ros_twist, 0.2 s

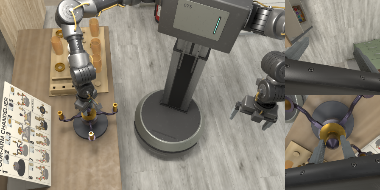R 544 -363 153, 0 0 -100, 99 -16 0, 37. L 506 291 444, 0 0 -100, 0 100 0, 110. Base. Camera 1109 33 1369, -52 -13 -85, -34 94 6

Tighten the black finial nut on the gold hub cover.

right_twist: {linear: {x: -0.001, y: -0.002, z: -0.003}, angular: {x: 0.00, y: 0.00, z: 1.97}}
right_gripper: {position: 0.037}
left_twist: {linear: {x: 0.000, y: 0.000, z: 0.000}, angular: {x: 0.00, y: 0.00, z: 0.00}}
left_gripper: {position: 0.110}
cmd_vel: {linear: {x: 0.000, y: 0.000}, angular: {z: 0.00}}
